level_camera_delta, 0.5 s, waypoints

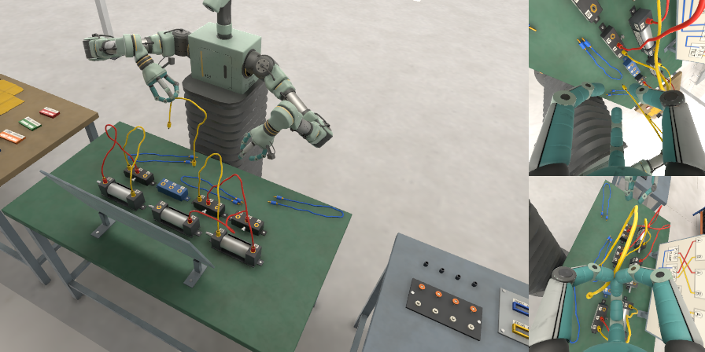R -303 815 1187, 60 71 -37, -52 0 -85, 1, tips 0 -14 133, 6 3 134, -5 2 133. L -19 931 1028, -54 84 6, -52 -27 -81, 41, tips 0 29 147, 25 -14 147, -24 -14 147. Base. Camera 1234, 4 71 70, 100 -6 0

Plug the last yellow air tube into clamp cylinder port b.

R497500500500500500499t500505497i493497495m506497495 L462521528500500500499t500500500i501500500m500501500 B500500500
